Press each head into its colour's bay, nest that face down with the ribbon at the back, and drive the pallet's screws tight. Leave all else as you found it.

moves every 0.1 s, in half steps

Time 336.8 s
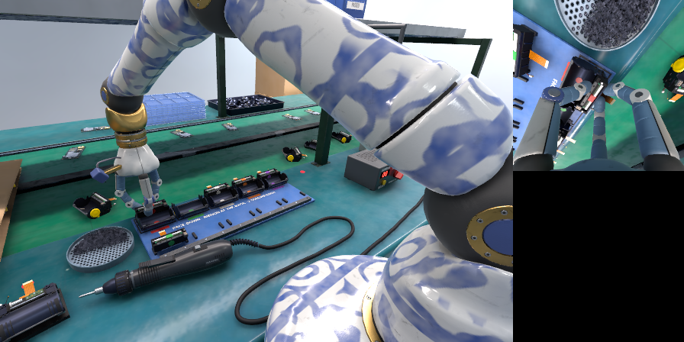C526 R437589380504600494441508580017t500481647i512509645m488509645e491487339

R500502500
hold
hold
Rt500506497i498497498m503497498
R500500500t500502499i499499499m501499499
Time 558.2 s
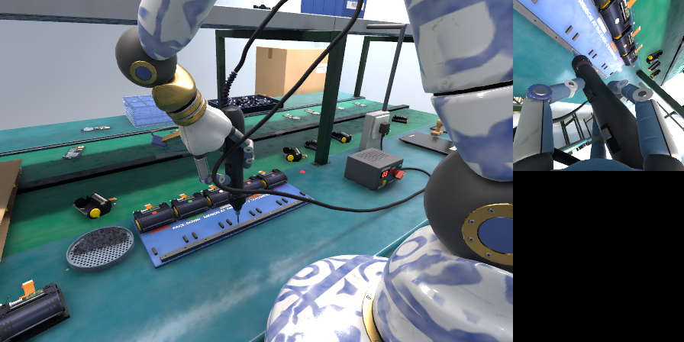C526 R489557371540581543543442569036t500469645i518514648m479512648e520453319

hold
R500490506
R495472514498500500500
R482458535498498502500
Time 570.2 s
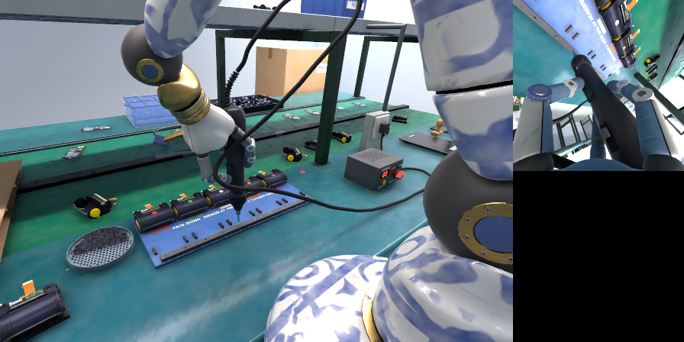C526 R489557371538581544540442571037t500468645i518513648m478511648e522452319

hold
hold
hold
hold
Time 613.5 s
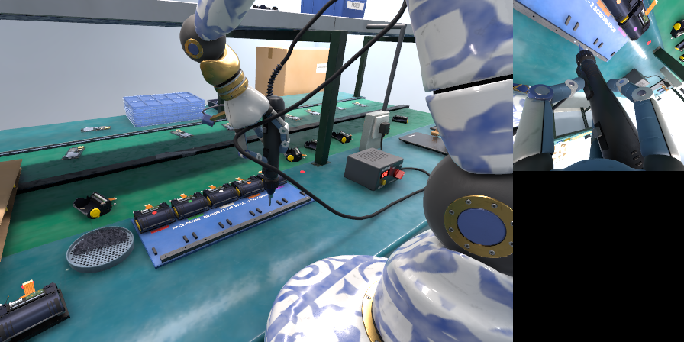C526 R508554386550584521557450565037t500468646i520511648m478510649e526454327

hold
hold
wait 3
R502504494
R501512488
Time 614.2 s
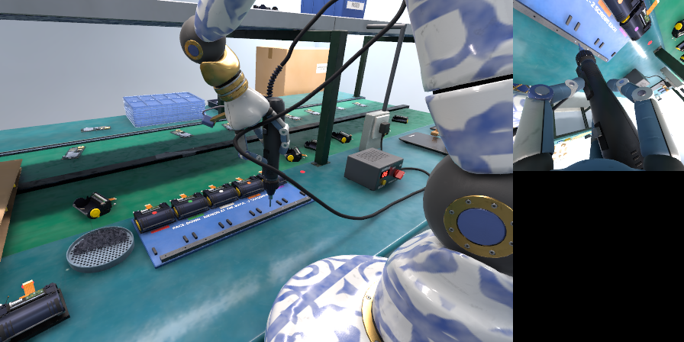C526 R508555385550584521557450565037t500468646i520511648m478510649e526454327

R501514490
R500510496
R500508500
R500506500
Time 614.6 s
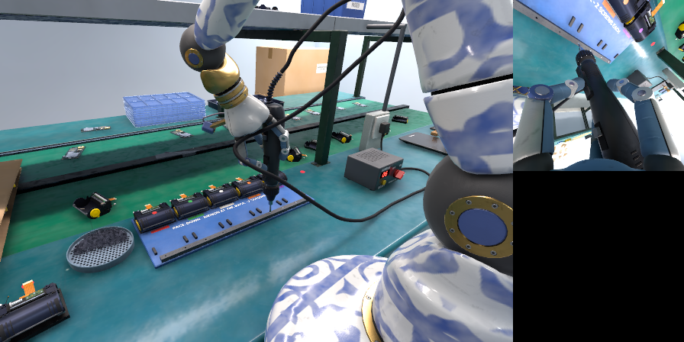C526 R508558384550584521557450565036t500469646i520511648m478510649e525454328

hold
hold
hold
R498484504
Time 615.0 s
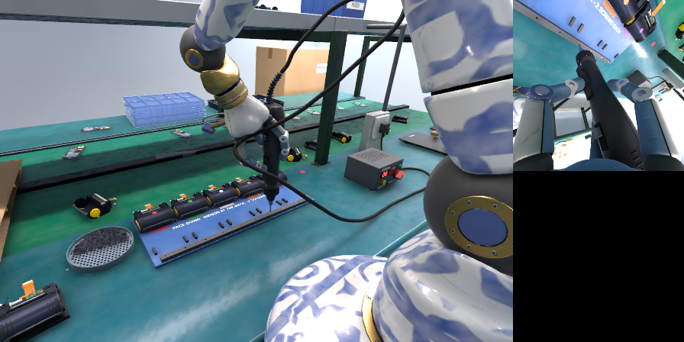C526 R508558384550584521557450565036t500469646i520512648m478510649e525454328

R493466513
R476456532500500498500
R460458553498500496500e484520533
R447466568498498496500
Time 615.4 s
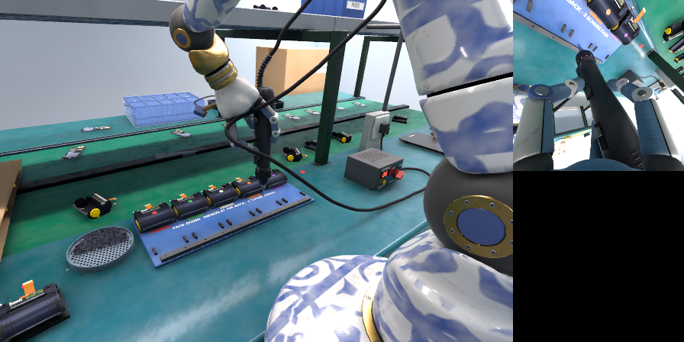C526 R502550392551584520557450566036t500468646i520511648m478510649e524456331

R445472574
R445482574
R447492574
R454504563
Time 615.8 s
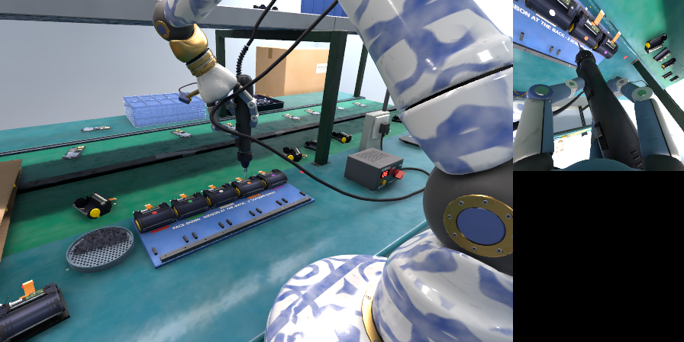C526 R490547408551584519556450566036t500468646i520511648m478510649e515466341

R461508551
R474510534
R485510521
R495506508
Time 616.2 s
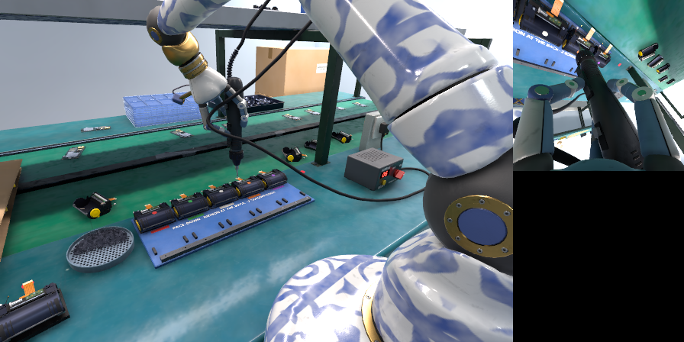C526 R485550414551584520556450566036t500468646i520511648m478510649e510474347

hold
hold
hold
hold
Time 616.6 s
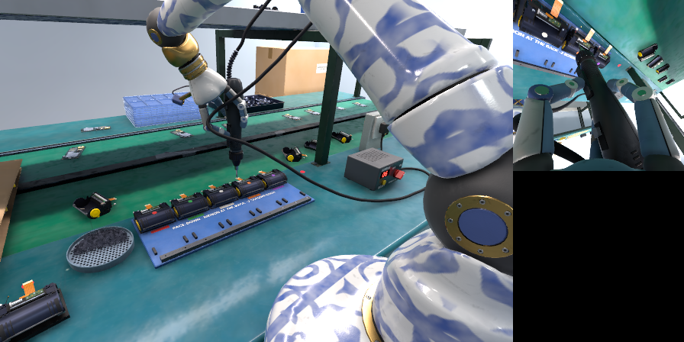C526 R485550414551584520556450566036t500468646i520511648m478510649e510474347

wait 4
R496498498
R492502499
R492502499
R498500500
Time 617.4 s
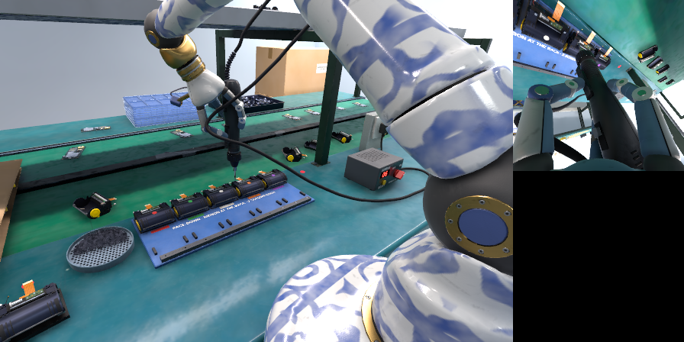C526 R484551414551584520556450566036t500468646i520511648m478510649e509475347

R500504500
R500508498
R500506498
hold
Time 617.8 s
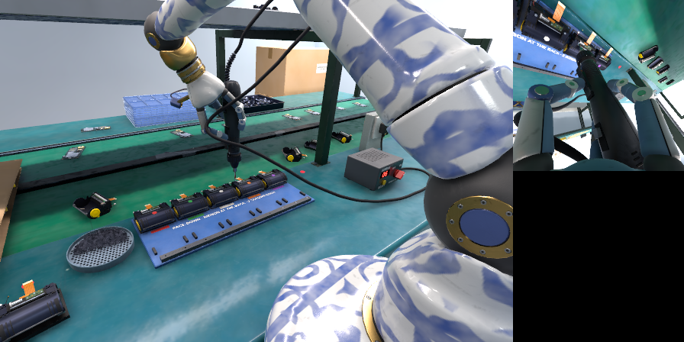C526 R484552414551584520556450566036t500469645i520512648m478510649e509476347

hold
R500502500500500498500
hold
hold
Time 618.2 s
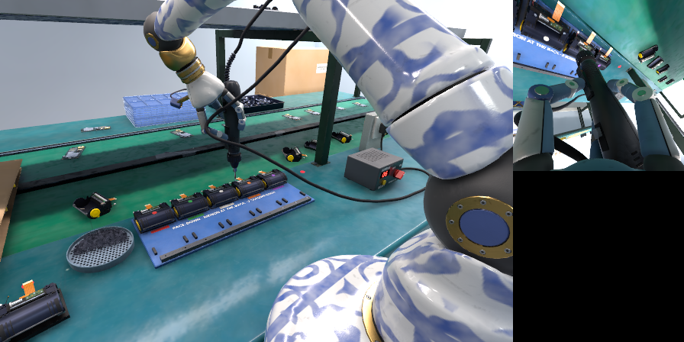C526 R484552414551583520556450566036t500469645i520512648m478510649e508476347

hold
R500496500
R500492500
R500490500
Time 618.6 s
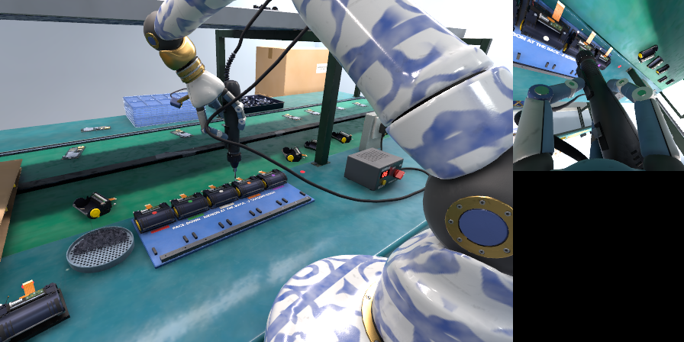C526 R484551414551583520556450566036t500469646i520511648m478510649e509476347

R500492498
hold
R500498498
R500502498
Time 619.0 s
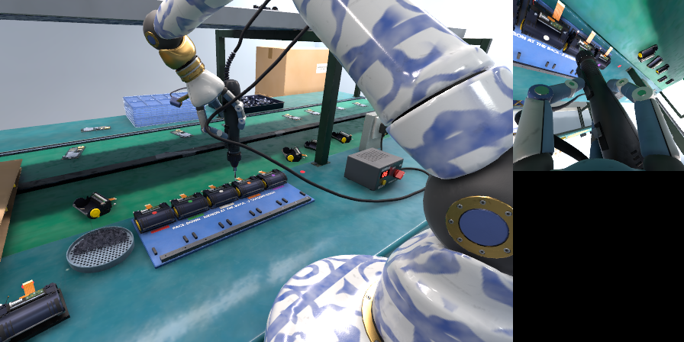C526 R484551414551583520556450566036t500469646i520511648m478510649e509476347

R500506500
R500506500
hold
hold
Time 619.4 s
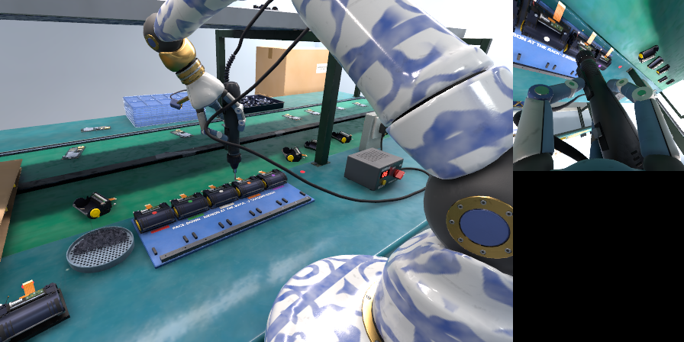C526 R484552414551583520556450566036t500469646i520512648m478510649e508476347

hold
hold
R500492500
R500488500
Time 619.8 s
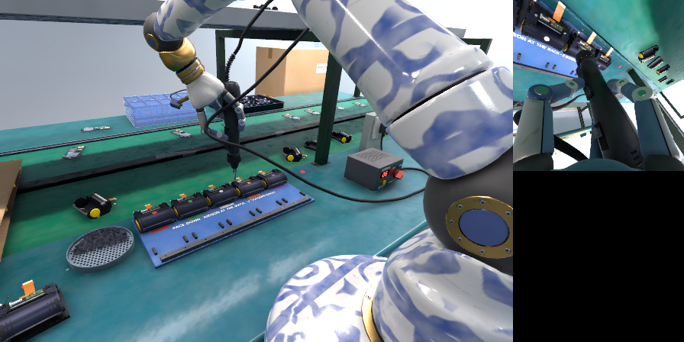C526 R484552414551583520556450566036t500469646i520511648m478510649e508476347

R502488500
hold
hold
hold
R500502500
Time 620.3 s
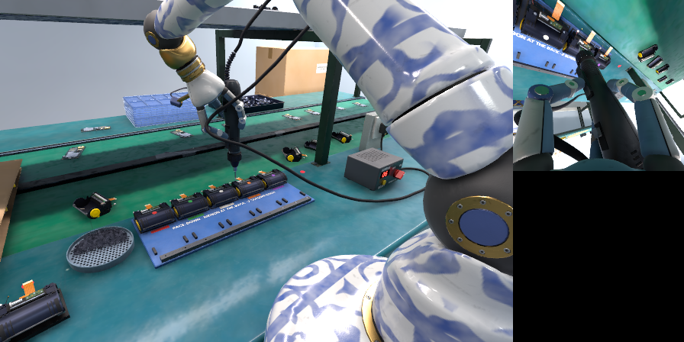C526 R484551414551583520556450566036t500469646i520511648m478510649e509475347

R500508500
hold
hold
hold
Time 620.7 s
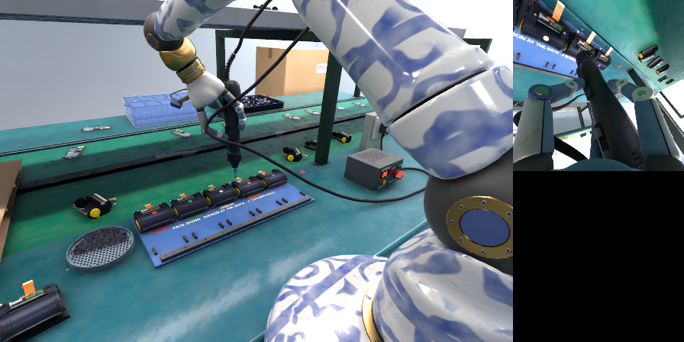C526 R484552414551583520556450566036t500469645i520512648m478510649e508476347

hold
R500496500
R500492500
R500490500
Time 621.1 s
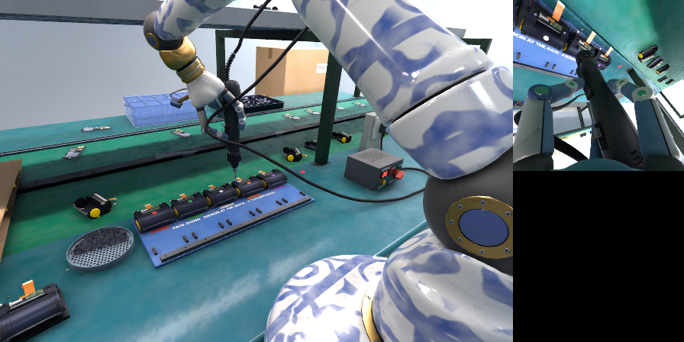C526 R484551414551583520556450566036t500469646i520511648m478510649e508476347

hold
hold
R500498498
R500504498
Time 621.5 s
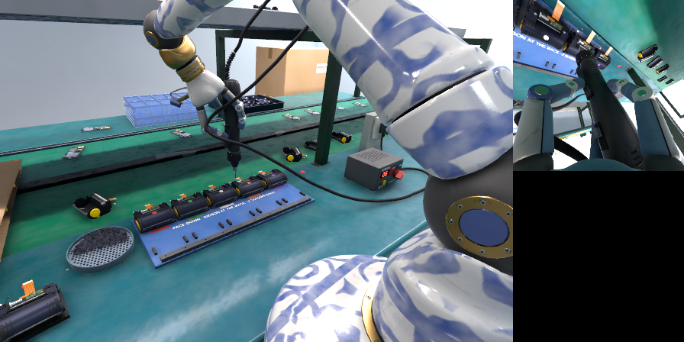C526 R484551414551583520556450566036t500469646i520511648m478510649e508476347

R500508498
hold
hold
hold
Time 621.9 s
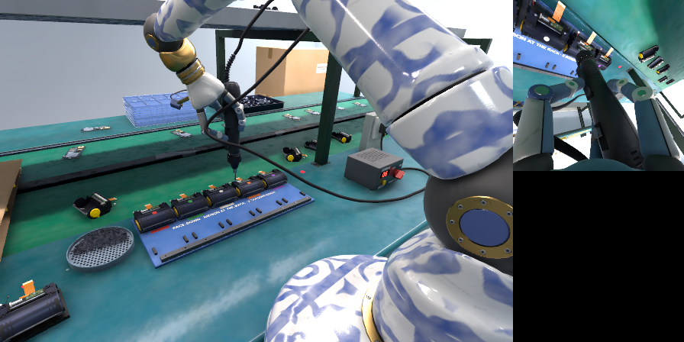C526 R484552414551583520556450566036t500469646i520511648m478510649e508476347

R500502500t500512496i478487488m523490488
R500506500t500521492i468482479m533484479
R500510500t500528488i461478470m540480470
R500512500
